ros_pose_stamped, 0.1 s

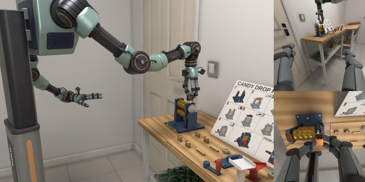R 612 -364 1039, -1 -3 -100, -28 -96 3, 14, tips 0 -15 145, 12 16 146, -12 15 146. L 373 226 931, 44 -90 -2, -88 -43 -19, 126, tips 0 75 145, 12 -74 147, -12 -74 147. Base. Camera -316 -1098 1339, 60 76 -23, 78 -62 -2
right_pose: {position: {x: 0.6117, y: -0.3642, z: 1.0385}, orientation: {x: 0.990, y: -0.141, z: -0.005, w: 0.015}}
right_gripper: {position: 0.0139}
right_thumb: {thumb_x: 0.0000, thumb_y: -0.0155, thumb_z: 0.1448}
right_index: {index_x: 0.0115, index_y: 0.0157, index_z: 0.1459}
right_middle: {middle_x: -0.0115, middle_y: 0.0155, middle_z: 0.1463}
left_pose: {position: {x: 0.3734, y: 0.2256, z: 0.9307}, orientation: {x: 0.566, y: -0.434, z: 0.628, w: 0.312}}
left_gripper: {position: 0.1261}
left_thumb: {thumb_x: 0.0000, thumb_y: 0.0752, thumb_z: 0.1454}
left_index: {index_x: 0.0115, index_y: -0.0741, index_z: 0.1465}
left_middle: {middle_x: -0.0115, middle_y: -0.0741, middle_z: 0.1465}
base: {forward: 0.0000, left: 0.0000, turn_left: 0.000}

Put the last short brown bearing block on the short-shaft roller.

right_pose: {position: {x: 0.6166, y: -0.3630, z: 1.0315}, orientation: {x: 0.991, y: -0.136, z: -0.002, w: 0.016}}
right_gripper: {position: 0.0000}
right_thumb: {thumb_x: 0.0000, thumb_y: 0.0025, thumb_z: 0.1368}
right_index: {index_x: 0.0115, index_y: 0.0008, index_z: 0.1400}
right_middle: {middle_x: -0.0115, middle_y: 0.0007, middle_z: 0.1402}
left_pose: {position: {x: 0.3731, y: 0.2253, z: 0.9309}, orientation: {x: 0.566, y: -0.435, z: 0.628, w: 0.311}}
base: {forward: -0.0002, left: -0.0001, turn_left: 0.000}
